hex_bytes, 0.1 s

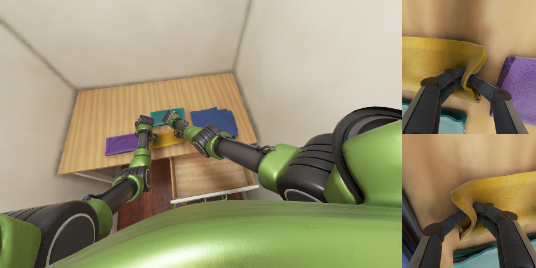R -138 929 445, -16 99 -3, -96 -16 -21, 9, tips 0 -12 146, 12 15 147, -12 14 147. L -338 928 403, 16 99 4, -96 16 -21, 4, tips 0 6 146, 12 -15 147, -12 -15 147. Base. Head -12 64. Camera 1772, 0 90 44, 100 0 0

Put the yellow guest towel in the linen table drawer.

7F58107FF800800800FFF80081D7FF8007EC8018007E4801800800800800800800FFF800800800800800800800800800800800800800800
